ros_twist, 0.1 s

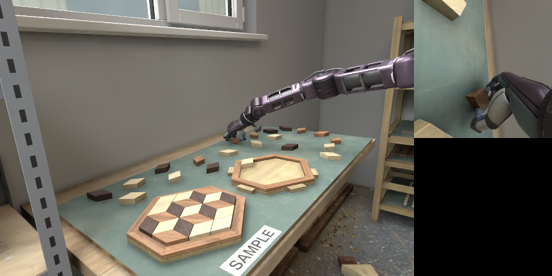R 637 -507 20, 4 -50 -86, 100 10 -1, 21, tips 14 15 90, 14 61 91, 5 36 60, -9 33 54, -18 33 49. Base. Camera 536 667 359, 18 -95 -26, -98 -18 -5

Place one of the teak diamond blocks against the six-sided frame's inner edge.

twist: {linear: {x: -0.006, y: 0.008, z: 0.082}, angular: {x: 0.00, y: 0.00, z: 0.00}}
gripper: {position: 0.006}
thumb: {thumb_x: -0.004, thumb_y: 0.021, thumb_z: -0.002}
index: {index_x: 0.002, index_y: -0.025, index_z: 0.000}
middle: {middle_x: 0.000, middle_y: 0.001, middle_z: -0.017}
ring: {ring_x: 0.001, ring_y: 0.001, ring_z: -0.012}
little: {little_x: 0.000, little_y: 0.000, little_z: -0.015}
cmd_vel: {linear: {x: 0.000, y: 0.000}, angular: {z: 0.00}}
